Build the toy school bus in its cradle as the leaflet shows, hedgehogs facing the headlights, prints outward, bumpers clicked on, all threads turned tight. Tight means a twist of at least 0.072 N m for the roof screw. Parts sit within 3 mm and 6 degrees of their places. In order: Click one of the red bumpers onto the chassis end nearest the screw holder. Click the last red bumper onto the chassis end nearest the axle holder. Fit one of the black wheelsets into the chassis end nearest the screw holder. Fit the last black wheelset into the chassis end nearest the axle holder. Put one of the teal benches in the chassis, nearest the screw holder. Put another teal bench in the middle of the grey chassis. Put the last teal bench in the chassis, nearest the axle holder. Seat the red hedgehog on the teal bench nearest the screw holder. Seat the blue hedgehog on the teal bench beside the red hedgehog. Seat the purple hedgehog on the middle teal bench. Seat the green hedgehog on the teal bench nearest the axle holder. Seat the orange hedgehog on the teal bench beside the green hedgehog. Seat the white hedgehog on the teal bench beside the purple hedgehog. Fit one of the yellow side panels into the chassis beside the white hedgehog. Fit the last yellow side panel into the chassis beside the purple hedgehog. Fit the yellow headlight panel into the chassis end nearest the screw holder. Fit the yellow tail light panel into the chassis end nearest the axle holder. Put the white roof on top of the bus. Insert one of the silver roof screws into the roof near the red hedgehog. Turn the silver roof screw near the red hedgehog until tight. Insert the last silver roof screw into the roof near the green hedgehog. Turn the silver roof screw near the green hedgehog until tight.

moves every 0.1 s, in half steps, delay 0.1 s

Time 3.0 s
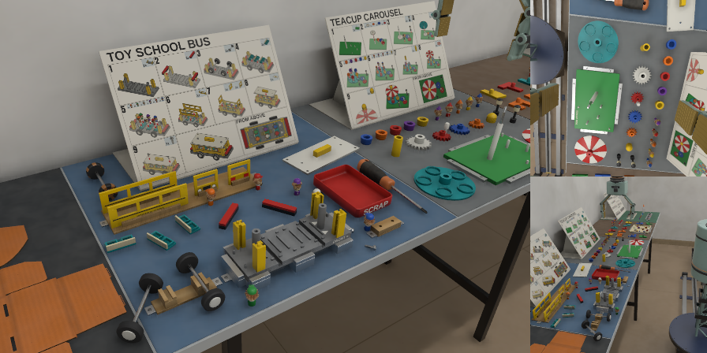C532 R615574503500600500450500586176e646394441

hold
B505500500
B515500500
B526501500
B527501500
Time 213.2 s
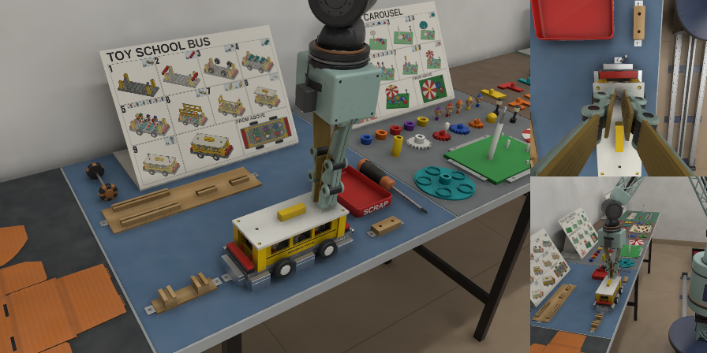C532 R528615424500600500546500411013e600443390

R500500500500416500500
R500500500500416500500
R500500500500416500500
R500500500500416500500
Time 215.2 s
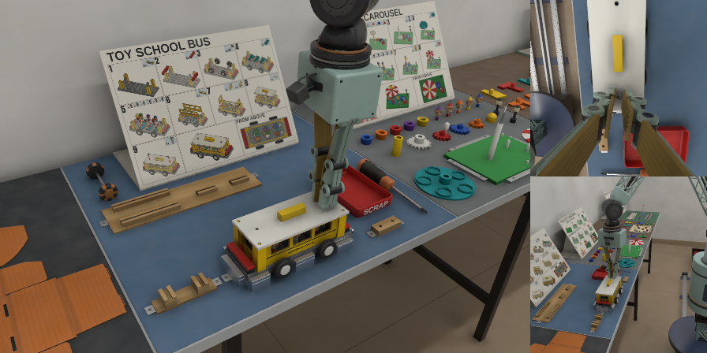C532 R528615424500600500454500589013e600443390

R500500500502416501500
R500500500502416501500
R500500500500416500500
R500500500500416500500
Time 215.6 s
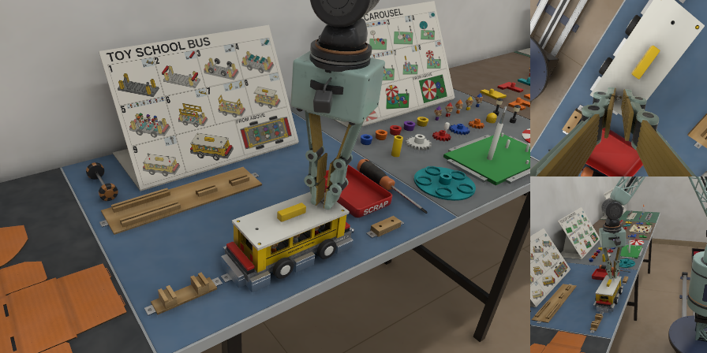C532 R528615424499600500411499545013e600443390

R500500500500416500500
R500500500500416500500
R500500500500416500500
R500500500502416501500
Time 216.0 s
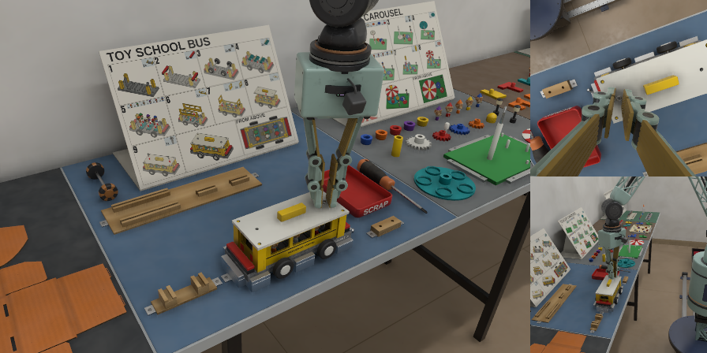C532 R528615424500600500401500484013e600443390

R500500500502416501500
R500500500500416500500
R500498500500436500500
R500500500500468500500
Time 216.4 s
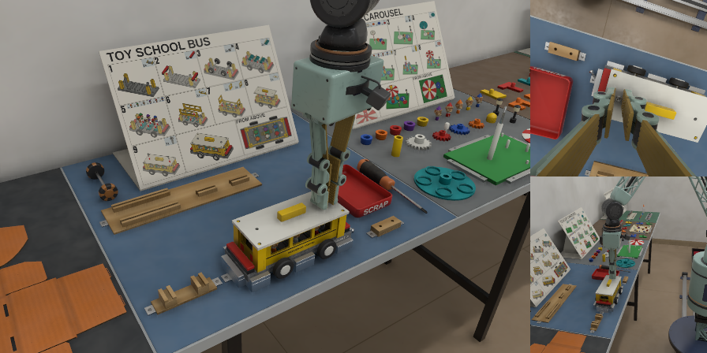C532 R528615424499600500429500429013e600443390

R500500500
hold
hold
hold
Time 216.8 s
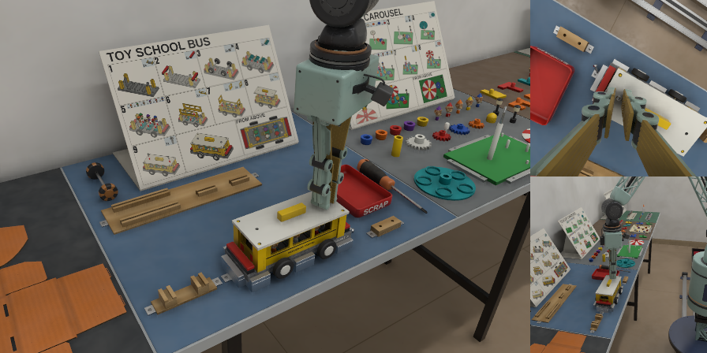C532 R528615424500600500440500420013e600443390

hold
R500502500
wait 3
R500500500500500500487
hold
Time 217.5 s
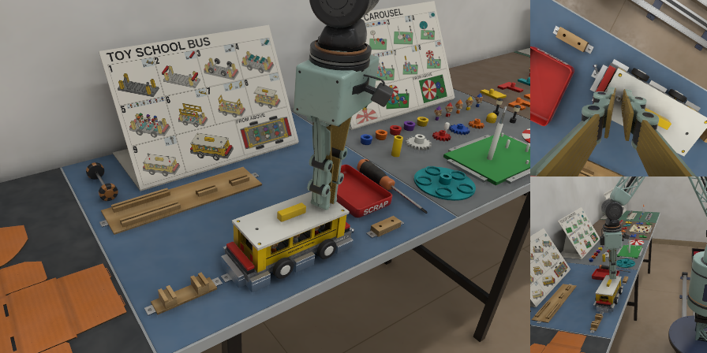C532 R528615424499600500440500420013e600443390

hold
hold
R500500500500506500500
R500500500500536500500
